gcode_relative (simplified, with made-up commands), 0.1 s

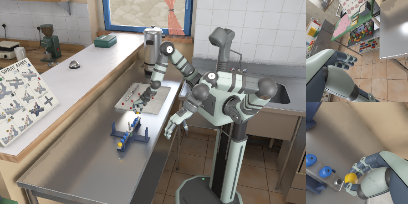R 425 -350 94, 0 0 -100, 62 -79 0, 17, tips 13 25 104, 20 53 105, 5 55 105, -8 36 47. L 494 268 354, 0 0 -100, -100 0 0, 81, tips 13 10 103, 18 -89 104, 3 -89 105, -11 -90 102. Base. Camera 975 1039 1005, -38 -79 -49, -90 43 0

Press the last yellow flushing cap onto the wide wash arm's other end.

T1 G91 G1 X1.0 Y3.6 Z-4.7 A-0.1 B-0.2 C0.0 S2.0
